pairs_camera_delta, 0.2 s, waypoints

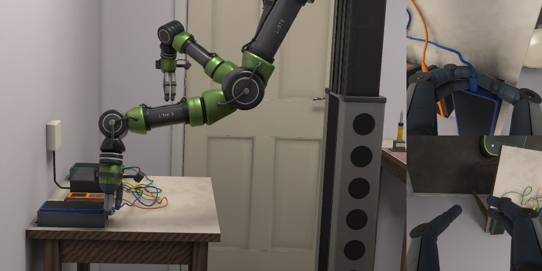R -128 -143 2305, 0 100 1, 21 1 -98, 40, tips 0 -29 145, 12 28 147, -12 28 147. L -240 201 1667, -3 85 53, -6 53 -85, 6, tips 0 12 128, 12 -10 129, -12 -12 130. Base. Camera 1347, 3 -98 -17

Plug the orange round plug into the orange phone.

R: position x=-1 y=+0 z=+0 grip=+1 thumb thumb_x=+0 thumb_y=+0 thumb_z=+0 index index_x=+0 index_y=+0 index_z=+0 middle middle_x=+0 middle_y=+0 middle_z=+0 | L: position x=-2 y=-1 z=+0 rotation rx=+0.0 ry=-0.1 rz=+0.2 grip=-6 thumb thumb_x=+0 thumb_y=-9 thumb_z=-5 index index_x=+0 index_y=+5 index_z=-3 middle middle_x=+0 middle_y=+8 middle_z=-4 | base forward=+0 left=+0 turn_left=+0.0
